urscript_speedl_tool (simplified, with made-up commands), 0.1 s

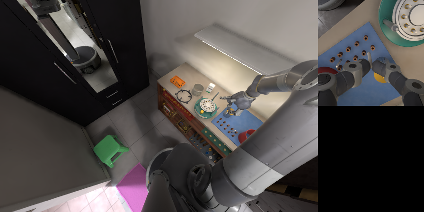R 511 690 345, 0 100 0, -3 0 100, 1, tips 0 -13 176, 30 106 172, 0 11 178, -30 106 172. Base. Camera 906, 0 88 48, 100 0 0

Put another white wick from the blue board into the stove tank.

speedl(in_tool([0.104, 0.205, -0.050, 0.01, -0.05, -0.08]), a=5)
rq_move(255)
set_thumb([0.000, 0.000, 0.000])
set_index([0.000, 0.000, 0.000])
set_middle([0.000, 0.000, 0.000])
set_ring([0.000, 0.000, 0.000])
set_base([0.000, 0.000, 0.00])
